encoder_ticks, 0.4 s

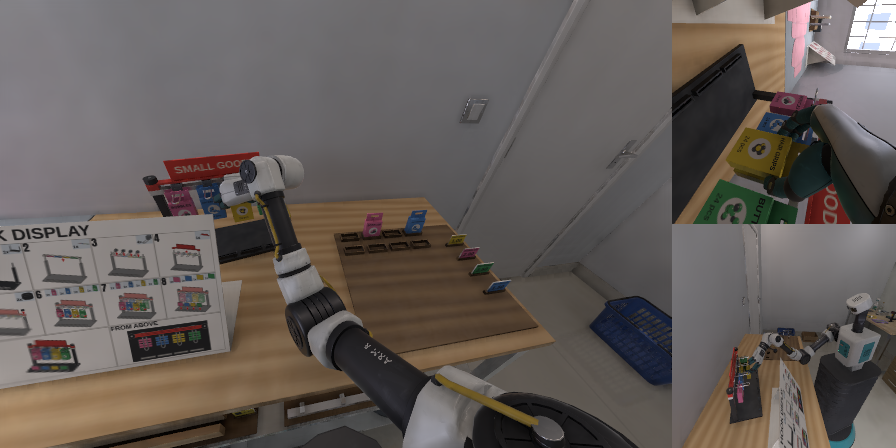R joints 59 -6 84 26 -84 -89, 728 -106 173, 77 -8 -64, 10 99 0, 53, tips 16 12 125, 24 80 126, 6 80 126, -10 43 56, -22 42 51. Torso joints 250. Base. Head -31 33. Camera 129 -48 539, 65 -43 -62, -51 -86 6
2717,1980,3004,2348,1094,1037,53,16,12,125,24,80,126,6,80,126,-10,43,56,-22,42,51,250,0,0,2048,1697,2418

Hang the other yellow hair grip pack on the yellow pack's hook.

2714,1979,3017,2346,1084,1041,61,15,9,125,24,84,126,6,84,125,-11,42,58,-21,41,52,250,0,0,2048,1697,2418
